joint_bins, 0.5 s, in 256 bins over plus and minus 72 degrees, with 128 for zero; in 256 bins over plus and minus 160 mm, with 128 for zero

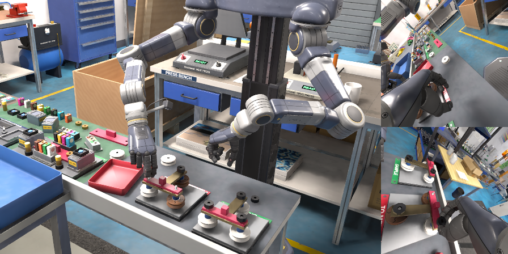R joints 26 68 -83 63 79 -50 -19, 612 -53 112, 0 0 -100, 62 78 0, 17, tips 15 31 124, 24 64 125, 6 61 125, -9 40 59, -21 40 53. L joints 50 51 -80 93 81 -79 -56, 422 98 111, 0 0 -100, 5 100 0, 32, tips 15 -23 125, 24 -70 125, 6 -71 126, -10 -40 66, -21 -39 60. Torso joints 647. Base. Camera 1419 593 746, -77 -48 -43, -54 84 3

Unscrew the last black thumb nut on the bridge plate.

129 130 129 131 128 126 130 5 128 128 128 128 129 128 128 128 128 127 129 128 128 128 127 128 128 128 128 128 128 128 87 128 128 128 128 128 128 128 128 128 128 128 128 128 128 128 128 128 128 128
